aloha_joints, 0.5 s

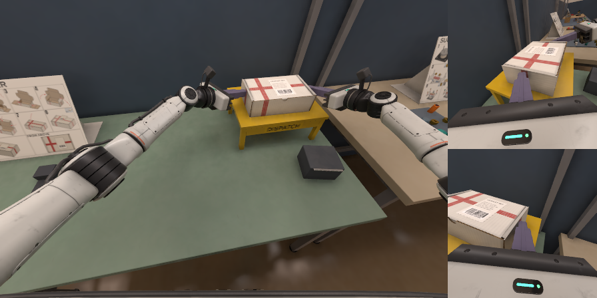R joints 59 39 -52 43 127 -30 108, 787 -350 198, 85 42 -31, 44 -90 1, 0. L joints 60 4 -51 43 92 -27 129, 754 -74 201, 61 -73 -31, -76 -65 0, 0. Torso joints 393. Base. Head 0 50. Camera 147 0 578, 65 0 -76, 0 -100 0
[1.052, 0.065, -0.884, 0.756, 1.601, -0.476, 2.252, 0.00, 1.033, 0.687, -0.914, 0.748, 2.217, -0.532, 1.892, 0.00, 0.393, 0.000, 0.000, 0.000, -0.001, 0.870]

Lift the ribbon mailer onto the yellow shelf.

[1.026, 0.132, -0.889, 0.849, 1.581, -0.493, 2.296, 0.00, 1.067, 0.644, -0.858, 0.603, 2.241, -0.650, 1.787, 0.00, 0.393, 0.000, 0.000, 0.000, -0.003, 0.869]
